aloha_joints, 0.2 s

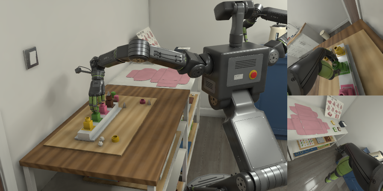R joints -1 114 33 122 -78 74 -136, 383 -306 314, 0 0 -100, 100 0 0, 96, tips 15 -12 123, 21 106 124, 4 106 125, -13 107 122, -28 104 102. L joints 24 115 -53 85 90 -95 137, 148 704 117, -1 0 -100, 93 -36 -1, 27, tips 16 -26 124, 24 -68 125, 6 -68 125, -10 -43 56, -22 -42 51. Torso joints 343. Base. Camera -1220 925 707, 88 -31 -36, -34 -94 -3
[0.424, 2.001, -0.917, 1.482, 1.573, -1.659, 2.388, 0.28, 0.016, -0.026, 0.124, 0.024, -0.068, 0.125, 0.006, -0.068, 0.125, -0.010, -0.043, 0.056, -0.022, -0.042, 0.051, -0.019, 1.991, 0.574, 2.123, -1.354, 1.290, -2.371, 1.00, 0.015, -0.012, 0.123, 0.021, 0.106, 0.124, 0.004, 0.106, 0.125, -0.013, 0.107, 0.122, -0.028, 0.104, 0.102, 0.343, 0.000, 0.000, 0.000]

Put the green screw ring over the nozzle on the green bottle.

[0.437, 2.023, -0.942, 1.524, 1.550, -1.613, 2.345, 0.12, 0.017, -0.047, 0.118, 0.022, -0.056, 0.122, 0.005, -0.058, 0.121, -0.010, -0.043, 0.056, -0.021, -0.041, 0.051, -0.019, 1.992, 0.574, 2.123, -1.354, 1.290, -2.371, 1.00, 0.015, -0.012, 0.123, 0.021, 0.106, 0.124, 0.004, 0.106, 0.125, -0.013, 0.107, 0.122, -0.028, 0.104, 0.102, 0.343, 0.000, 0.000, 0.000]
